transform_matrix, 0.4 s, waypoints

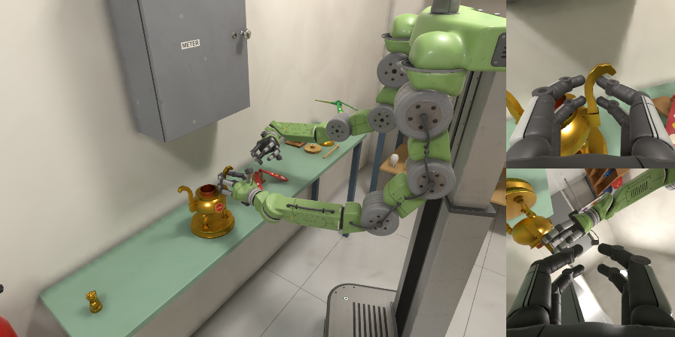R 523 -102 211, 0 100 0, -87 0 50, 21, tips 18 -18 146, 18 19 146, -18 19 146, -18 -18 146. L 636 21 173, 83 -56 0, -55 -81 -19, 15, tips 18 15 145, 18 -16 145, -18 -14 145, -18 18 145. Base. Camera 269 969 788, 23 -84 -50, -97 -24 -4
right matrix: -0.498 -0.867 0.003 0.523 0.004 0.001 1.000 -0.102 -0.867 0.498 0.003 0.211; gripper: 0.021; thumb: 0.018 -0.018 0.146; index: 0.018 0.019 0.146; middle: -0.018 0.019 0.146; ring: -0.018 -0.018 0.146
left matrix: -0.105 -0.551 0.828 0.636 -0.159 -0.813 -0.561 0.021 0.982 -0.190 -0.002 0.173; gripper: 0.015; thumb: 0.018 0.015 0.145; index: 0.018 -0.016 0.145; middle: -0.018 -0.014 0.145; ring: -0.018 0.018 0.145
base: 0.000 0.000 0.000

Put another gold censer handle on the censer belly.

right matrix: -0.498 -0.867 0.003 0.523 0.003 0.001 1.000 -0.102 -0.867 0.498 0.002 0.211; index: 0.018 0.018 0.146
left matrix: -0.105 -0.551 0.828 0.610 -0.159 -0.813 -0.561 0.040 0.982 -0.190 -0.002 0.179; thumb: 0.019 0.015 0.144; middle: -0.018 -0.015 0.145; ring: -0.018 0.017 0.145
